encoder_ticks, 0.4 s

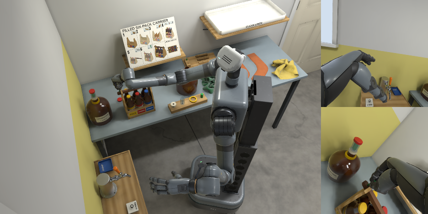R joints 57 12 -26 60 0 -83 58, 766 -145 283, 7 -5 -100, 88 -47 8, 0, tips 17 37 123, 24 50 124, 6 55 125, -14 42 57. L joints -11 19 79 141 82 -87 32, 313 513 457, 70 -46 -55, -69 -64 -34, 96, tips 17 13 122, 29 -106 123, 6 -107 125, -18 -107 121. Torso joints 758. Base. Camera 160 993 1565, 17 -61 -77, -98 -20 -6
2695,2184,1749,2730,2052,1100,2709,0,17,37,123,24,50,124,6,55,125,-14,42,57,1925,2262,2948,3653,2985,1058,2407,96,17,13,122,29,-106,123,6,-107,125,-18,-107,121,758,0,0,2048

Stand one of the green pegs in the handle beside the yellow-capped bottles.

2693,2183,1747,2723,2051,1108,2712,0,18,48,120,24,47,123,6,46,120,-13,41,57,1926,2262,2945,3654,2983,1058,2408,96,17,13,122,29,-106,124,6,-107,125,-18,-107,121,758,0,0,2048
